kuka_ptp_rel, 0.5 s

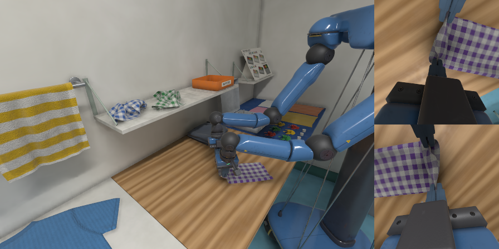R joints -4 29 72 17 -100 -83, 606 -115 837, 0 29 -96, 100 1 0, 5. L joints -16 33 66 16 -93 -72, 606 -3 835, 1 -29 -96, -100 0 -1, 2. Torso joints 661. Base. Camera 801 663 1408, -4 -91 -41, -99 8 -6

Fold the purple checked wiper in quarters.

R: PTP_REL {A1 -0.72, A2 -10.77, A3 24.44, A4 -0.33, A5 -4.98, A6 2.76}
R: GRIP(6.9)
L: PTP_REL {A1 -2.34, A2 -10.80, A3 24.78, A4 -2.52, A5 -5.78, A6 2.89}
L: GRIP(0.0)
